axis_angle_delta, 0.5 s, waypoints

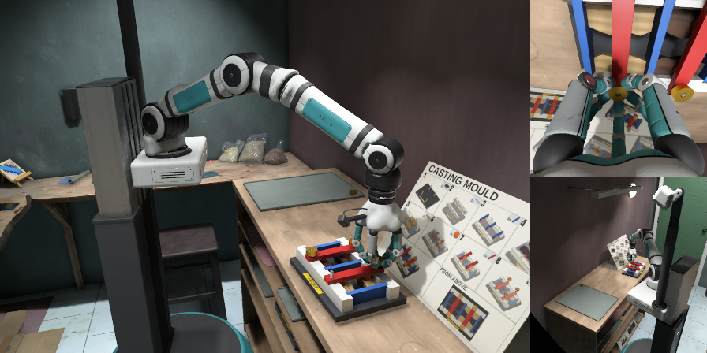R 601 -442 89, 1 -1 -100, 60 80 0, 24, tips 0 -21 147, 19 -7 147, 11 15 146, -11 16 147, -19 -6 147. Base. Camera 295 -1234 584, 6 94 -33, 100 -7 -3

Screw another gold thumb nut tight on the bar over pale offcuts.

position: -0.1 0.0 -0.2; rotation: 0.01 0.00 -1.00 61.0; gripper: 0.9; thumb: 0.0 1.1 -0.6; index: -1.7 0.4 -0.9; middle: -0.9 -1.2 -0.8; ring: 0.7 -1.6 -0.9; little: 1.7 0.7 -1.0
base: 0.0 0.0 0.0
